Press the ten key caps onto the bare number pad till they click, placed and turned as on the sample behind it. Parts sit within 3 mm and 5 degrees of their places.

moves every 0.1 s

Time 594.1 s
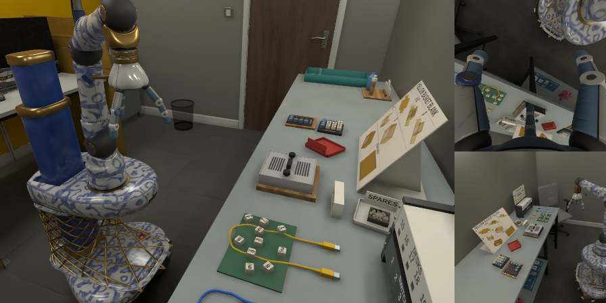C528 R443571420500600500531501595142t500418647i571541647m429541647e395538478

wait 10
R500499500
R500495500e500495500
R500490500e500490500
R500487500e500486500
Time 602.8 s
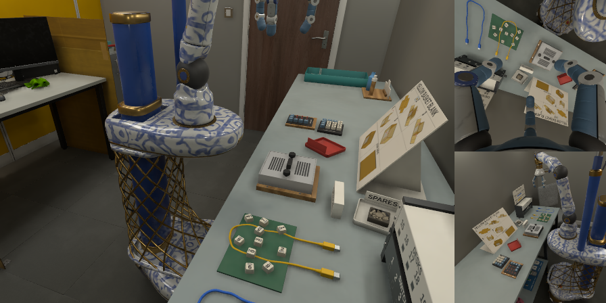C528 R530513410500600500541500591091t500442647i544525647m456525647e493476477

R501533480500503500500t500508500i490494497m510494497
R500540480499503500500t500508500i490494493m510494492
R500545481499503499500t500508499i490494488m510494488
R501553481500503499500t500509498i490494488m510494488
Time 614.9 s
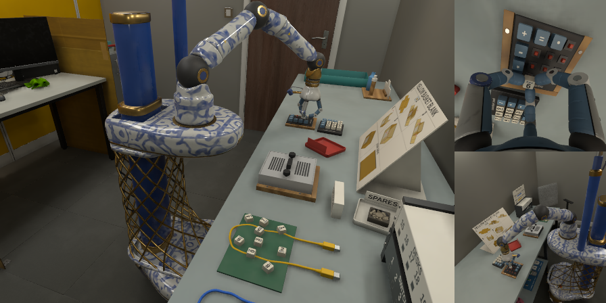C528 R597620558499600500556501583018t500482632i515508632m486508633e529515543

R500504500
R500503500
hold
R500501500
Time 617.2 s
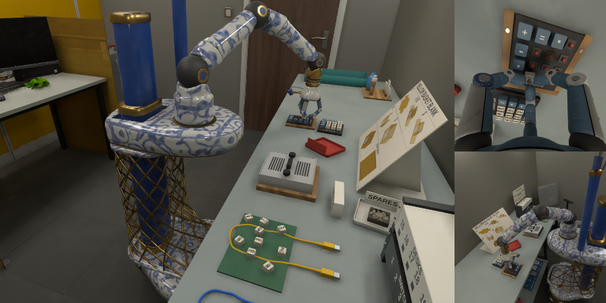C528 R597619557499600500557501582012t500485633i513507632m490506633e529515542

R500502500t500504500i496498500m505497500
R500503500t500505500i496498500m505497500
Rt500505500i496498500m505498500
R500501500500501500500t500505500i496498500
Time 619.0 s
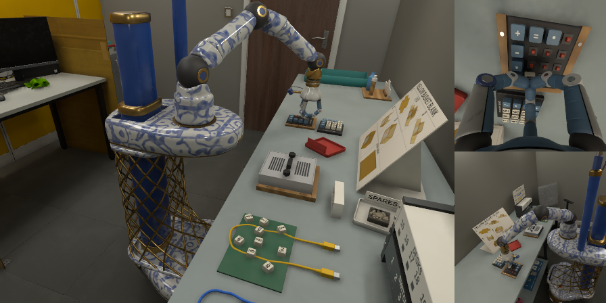C528 R597620557499600500567501574008t500486631i510505630m491506630e529515543

Rt500488503i512507503m487508503
hold
Rm498501500
hold
Ri499500500
Rt500501500i499500500
Rm501499500
Ri499500500
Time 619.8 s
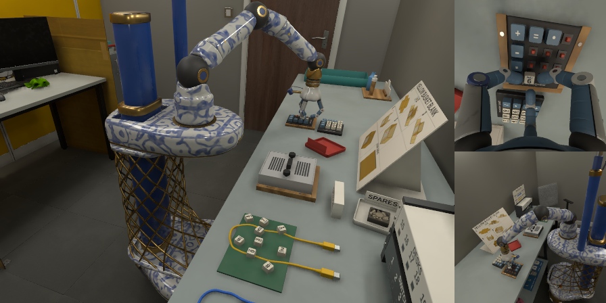C528 R597620557499600500567501574027t500478633i519511632m482511633e529515543

Rt500503500i498499500m502498500
Rt500505500i496498500m504497500
R499499500i496498500m504497500
Rt500504500i496498500m504497500
Rt500504500i496498500m505497500
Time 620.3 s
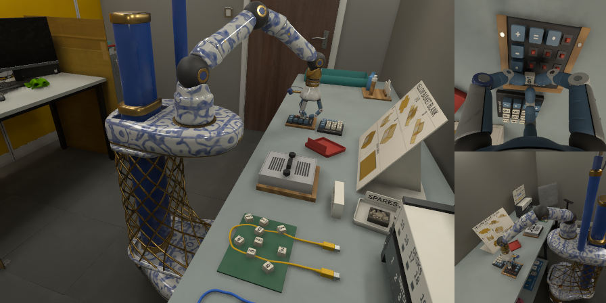C528 R596619557499600500567501574018t500483633i515509632m486508633e529515543

Rt500504500i496498500m505498500
Rt500504500i496498500m505498500
Rt500504500i496497500m505497500
Rt500504500i496497500m505497500
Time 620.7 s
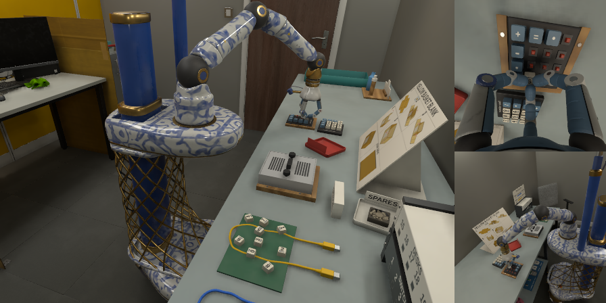C528 R596619557499600500567501574007t500488633i511506633m491506633e529515543

Rt500505500i496497500m505497500
Rt500505500i495498500
Rt500505500i495498500m503498499
Rt500502498i497499498m504498497
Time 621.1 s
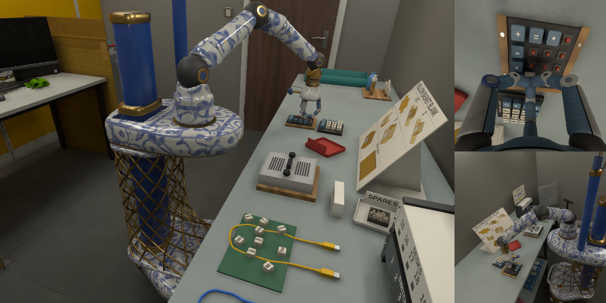C528 R596619557499600500567501574000t500492633i507504633m494504634e529515543

Rt500503497i496498496m506496496
Ri496497496
hold
R500500499
R500502499
R500504500
R500507500
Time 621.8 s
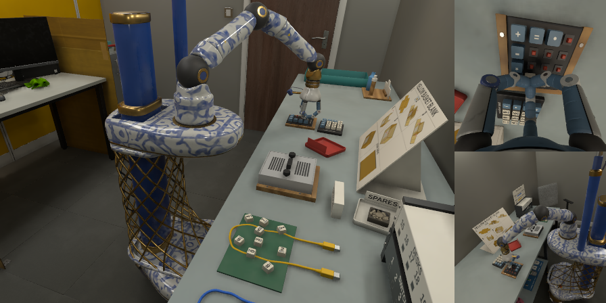C528 R597621557499600500567500574000t500492633i507504633m495503633e529515543

R500510500m504498497
R500510500t500507496i491496494m509495493
R499510500t500514490i481490485m518489484
R499510500t500521484i474486474m525485473
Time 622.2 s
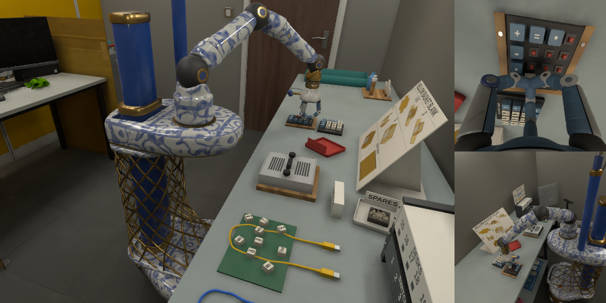C528 R597621557500600500567500574000t500494631i506503631m495503631e530516543

R499510500t500520484i474486474m526485472
Ri475486474
hold
R499509500m525485473
R499504500t500511491i483491484m517490483
R499497500t500494500i500501496m499500496
R499484500t500483502i514509501m485508501e494493500
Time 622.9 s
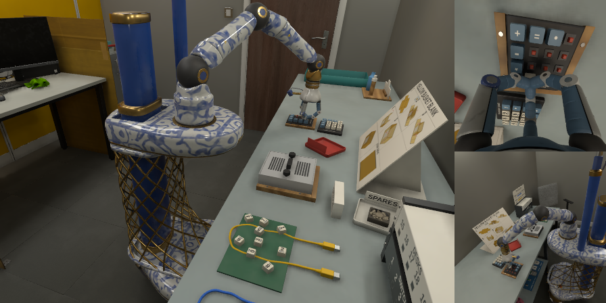C528 R597621557499600500567500574000t500493631i506503631m495503631e529515543

R499469497t500481503i515510502m483510502e490485498
R496464489t500486503
R493466479t500494500
R488475466500501500500
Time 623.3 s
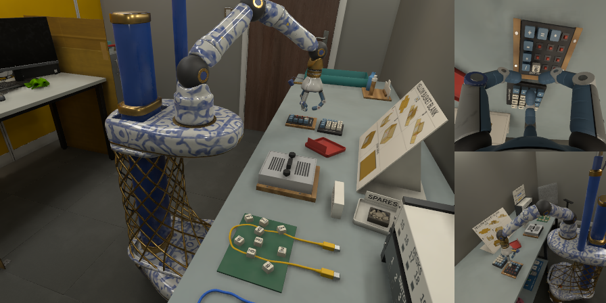C528 R596608554500600500567500574031t500476633i520512632m480512633e524506539

R485486455500502500500
R482494447500503501500i501500500
R481498441499503501500e492480478
R480499440499503501500e493483479
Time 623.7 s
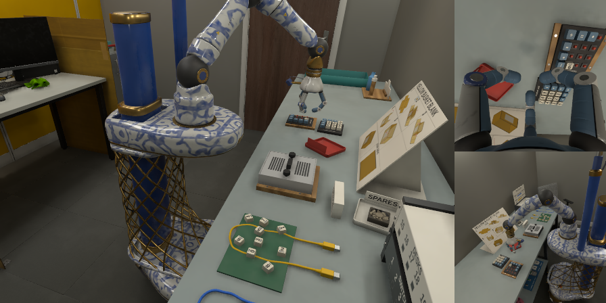C528 R588603530500600501570500572034t500475633i521512633m478513633e520495529

R479500440e495484476
R480500439499502500500e496486475
R480500439499503500500e497488475
R480500441500503501500e499490475
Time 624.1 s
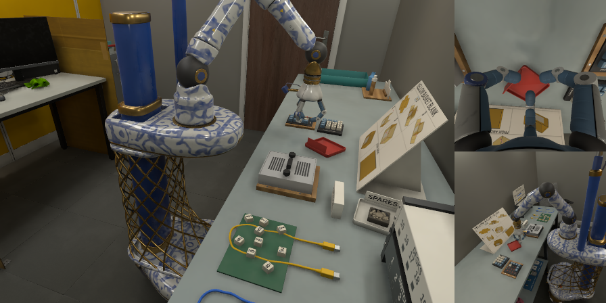C528 R579603503500600501572500569034t500475633i522512633m478513633e518488518

R480500440500503501500e500492475
R480500440e500494475
R480500441499502500500e501496475
R480500440499503500500e503497475
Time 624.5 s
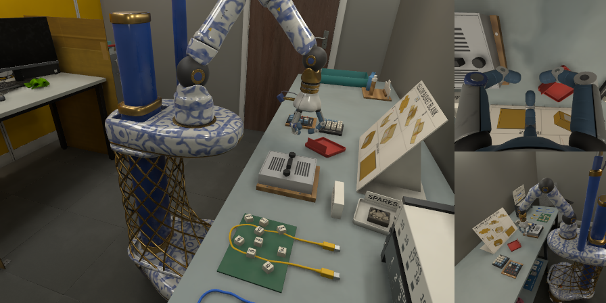C528 R570603476500600501575499567034t500475633i522512633m478513633e519486506

R480500440499503500500e505499474
R480500440499502501500e506502473
R480500441500502501500e507504473
R480500441500503500500e507506472
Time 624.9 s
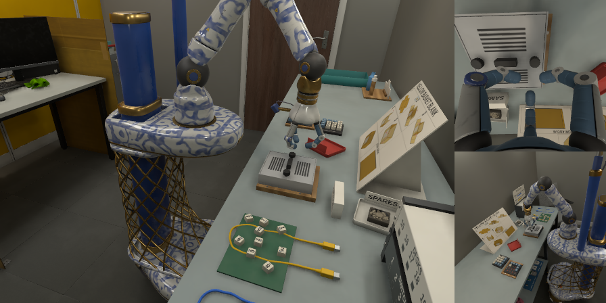C528 R562603449499600501577499564034t500475633i522512633m478513633e521486493

R480500440499503500500e508507470
R481500440499503500500e508509469
R480500441e508511467
R480500441499502500500e507513466
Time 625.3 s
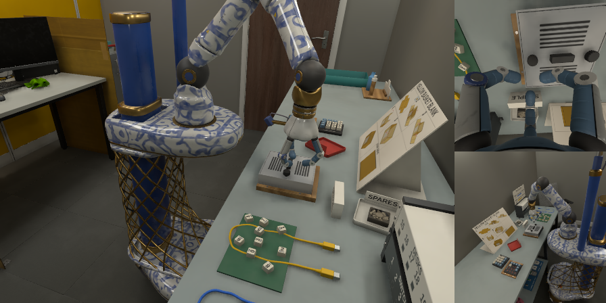C528 R553603422499600502579499561034t500475633i522512633m478513633e525490479

R480502441499503500500e506516464
R480508441500503500500e506521460
R481515442500502500500e505525457
R483525449499502499500e504528459
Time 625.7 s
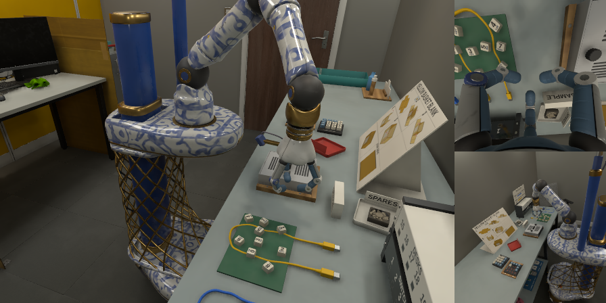C528 R545605399499600502582499558034t500475633i522512633m478513633e528500460

R486532459499502499500
R491532472
R495528484499501500500
R498519493
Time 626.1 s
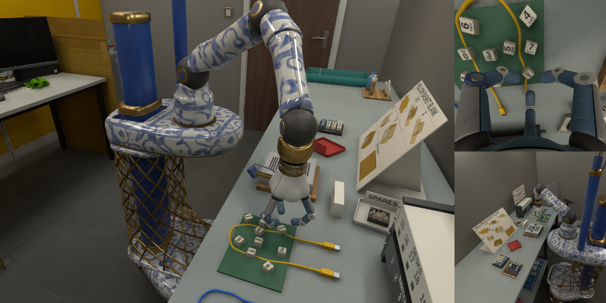C528 R540619383500600502583499556034t500475633i522512633m478513633e529511447

R500511499
R500505500
R500502500
hold
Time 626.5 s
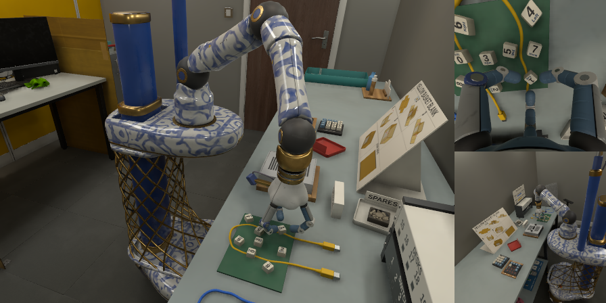C528 R540623382500600502583499556034t500475633i522512633m478513633e530513446

hold
hold
R501504501499501500500t500505500i496498500m505497499
R501508501499502500500
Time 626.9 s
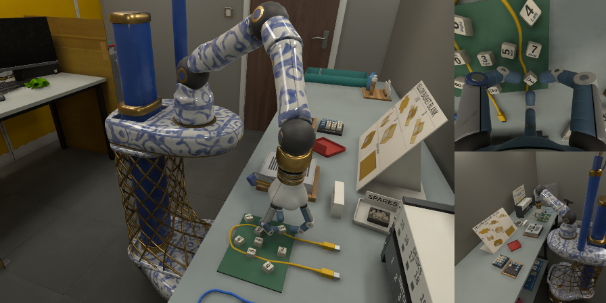C528 R540625382500600501584500555031t500477633i520512633m480512633e530513446

R500507501t500505500i496498500
R500505500t500503500i496497500m504497500
Rt500503500i496497500m504498500
Rt500503500i496497500m504498500
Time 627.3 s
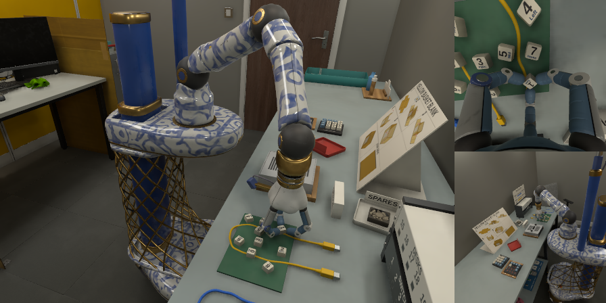C528 R540626382500600501584500554021t500481633i516509633m484509632e530515445

Rt500504500i495498500m504498500
Rt500500499i498499499m501499499
Rt500501498i496498497m503498497
hold
hold
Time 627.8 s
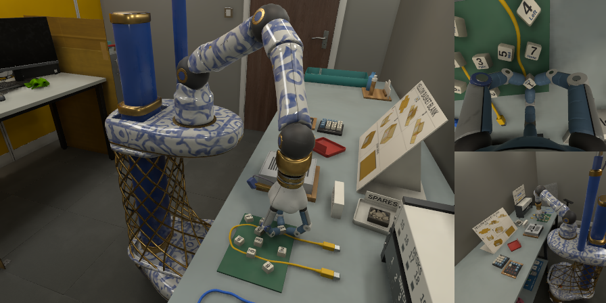C528 R540626382500600501584500554018t500481632i514508633m485508632e530515445

Ri498499498m503499499
R500499501
R500495500
R500488500
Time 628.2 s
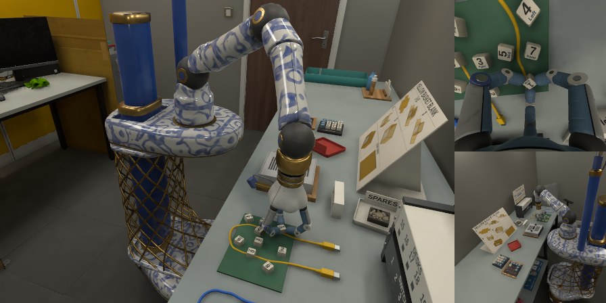C528 R540626382500600501584500554019t500482632i515508632m485508632e530514446

R500477502
R501467505e497482515
R504462514500501500500e498477523
R508462526500503500500
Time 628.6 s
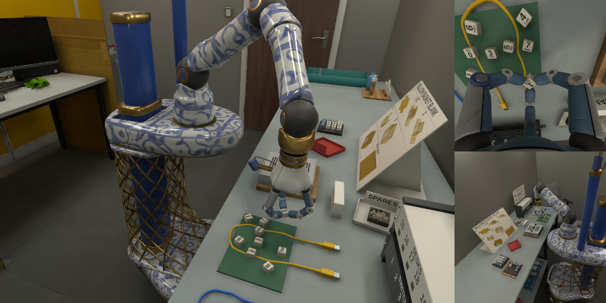C528 R541612385500600500584500554019t500482632i515508632m486508632e529506452

R511469540500504500500
R514479551500505500500
R517490559501505501500e498478544
R518497563501505501500e498483544
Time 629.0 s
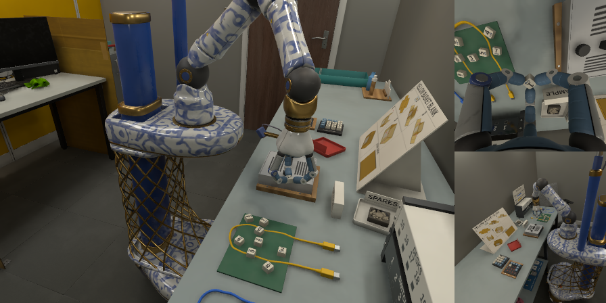C528 R546603407500600500588500548019t500482632i515508632m486508632e526494470

R518499564500506501500m503498498e495484543
R517500564501506500500e493486540
R517500564501506500500
R518500564501506501500
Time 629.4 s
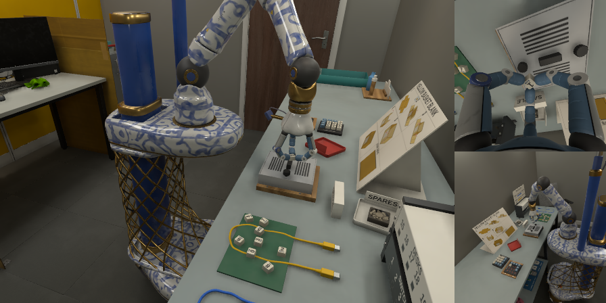C528 R554603435500600499592500539019t500482632i515508632m486508632e522487489

R518500565501506500500
R517500564501506500500i497498498e490495534
R517500564501506500500
R518500564501506500500
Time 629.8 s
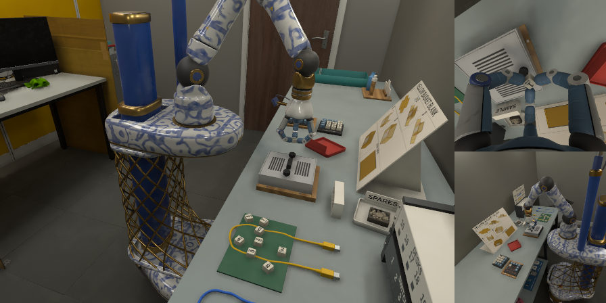C528 R561603464500600500595500531018t500482632i515508632m486508632e517484504

R518499563501506500500
R518499563500506500500e493504532
R517500564500505500500e495506533
R518500564501505500500e495508531
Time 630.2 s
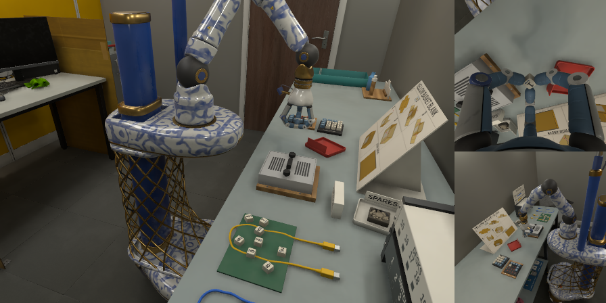C528 R569603493500600499598501522018t500481632i515508632m486508632e514486518

R518500563501506500500e496510529
R518500563501506499500e497512529
R518500564501506499500e498514530
R518500564501506500500e500517529
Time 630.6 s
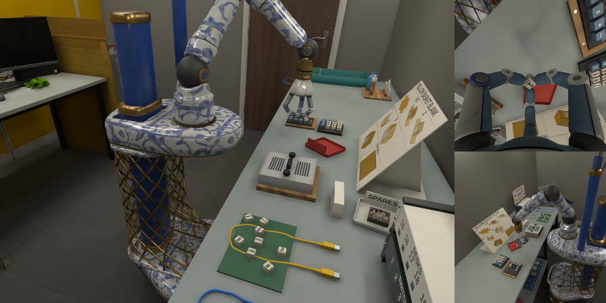C528 R576602521500600499599500513018t500481632i515508632m486508632e512492532

R518500564501506500500e501520528
R518501563501506499500e502522527
R518504563501506499500e505525526
R518509561501505500500e509529525
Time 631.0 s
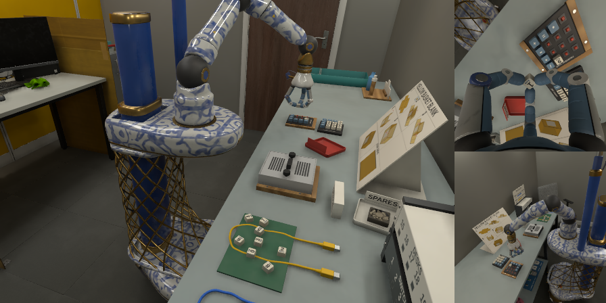C528 R584603550500600499600500503018t500481632i515508632m486508632e513502545

R516518553501504500500e512532522
R513525543501504499500e512532518
R510527529501503499500e511527512
R507526517e509521508
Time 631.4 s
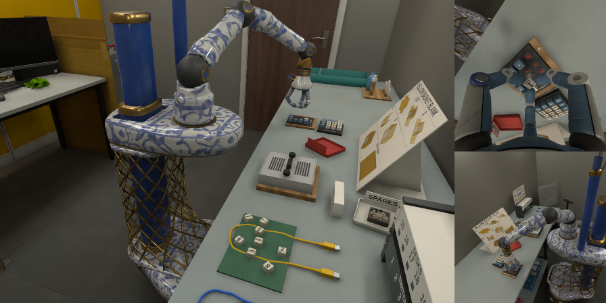C528 R589613570499600498600501498018t500481632i515508632m486508632e517516554

R504519506501501499500
R501511501
R500504499501500500500
R501501499
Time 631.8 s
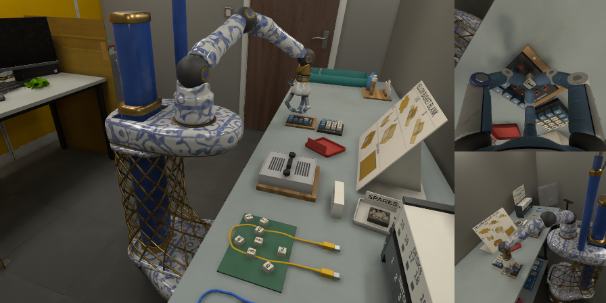C528 R589619572500600499600500497018t500481632i515508632m486508632e519520555

hold
hold
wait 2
R501504499503503502500
R501507499506505504500
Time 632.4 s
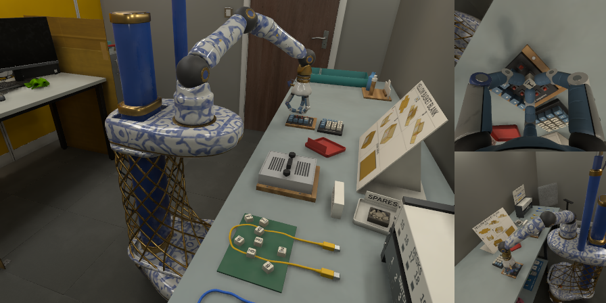C528 R590619572498600501600502495018t500481632i515508632m486508632e520520554

R500507500504504504500i497499499m502498499
R500506500
R499504500
hold
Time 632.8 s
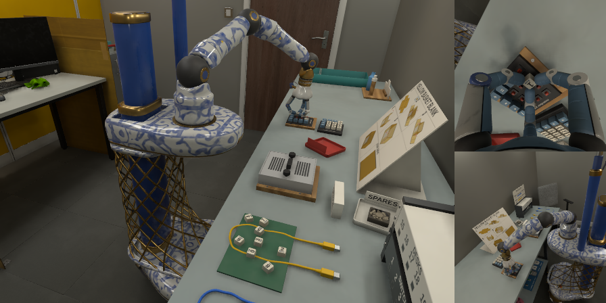C528 R590622572495600505600505492018t500481632i515508632m485508632e523521553

R500500500
hold
hold
hold
R499500500501499500500t500501499i499499499m501499499
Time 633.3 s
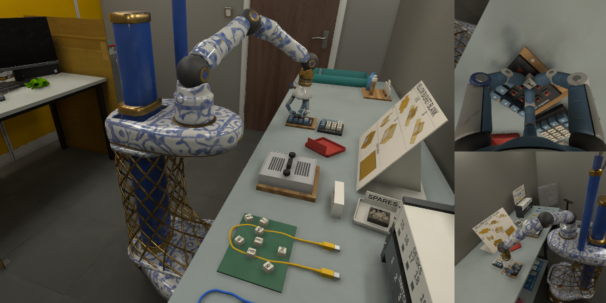C528 R590622572495600505600505492018t500481632i515508632m485508632e523521553

R500500500501498500500t500501500i499500500m501500500
R500500500t500499500i501501500m499501500
Rt500498500i502501500m498501500
Rt500497500i502501500m498501500
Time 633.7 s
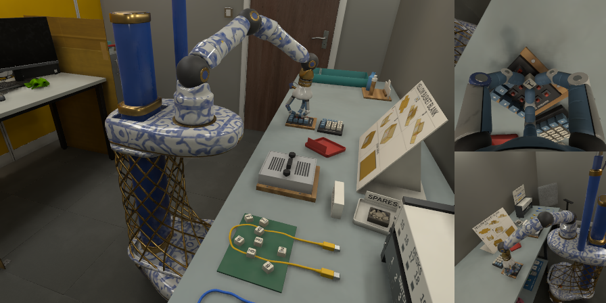C528 R590622572495600506600505493021t500480632i516508633m484508632e523521553

Ri502501500
Rt500499500
Ri502501500m499501500
Ri501501500
Rm499501500
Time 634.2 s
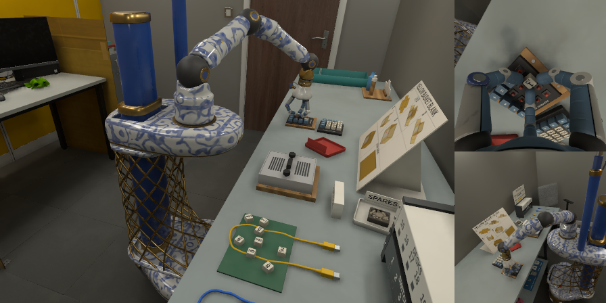C528 R590622572495600506600505493026t500478632i518510633m482510632e523521553

hold
hold
R500494500t500505500i495498500m504498500
R500489501
R499492501m504498500
